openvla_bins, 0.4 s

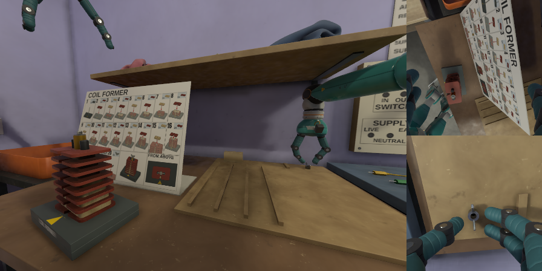R 391 88 504, -2 99 10, -94 -6 34, 24, tips 0 -21 146, 12 21 147, -12 20 146. L -319 -253 338, 4 97 24, 59 -22 77, 126, tips 0 75 145, 12 -74 147, -12 -74 147. Base. Head -3 6. Camera 182, 0 -100 -10

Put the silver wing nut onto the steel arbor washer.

130 143 129 128 119 127 50 128 128 128 128 128 128 128 128 128 128 128 128 128 128 128 255 128 128 128 128 128 128 128 128 128 128 128 128 128 128
